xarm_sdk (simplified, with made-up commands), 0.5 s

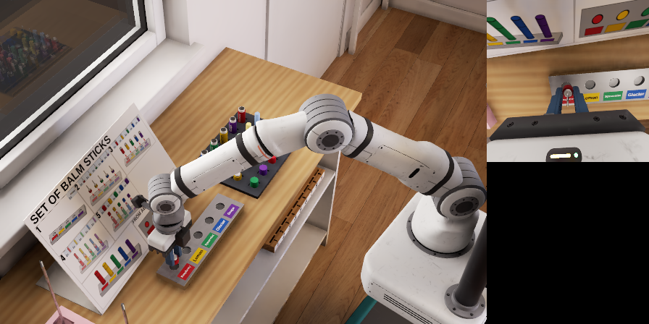R 517 473 855, -1 0 -100, 17 -99 0, 20. Camera -202 1101 2148, 44 -54 -72, -78 -63 0
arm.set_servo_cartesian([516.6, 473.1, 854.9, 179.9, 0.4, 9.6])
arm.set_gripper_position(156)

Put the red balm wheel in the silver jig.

arm.set_servo_cartesian([515.7, 476.9, 849.7, 179.9, 0.3, 9.6])
arm.set_gripper_position(1)
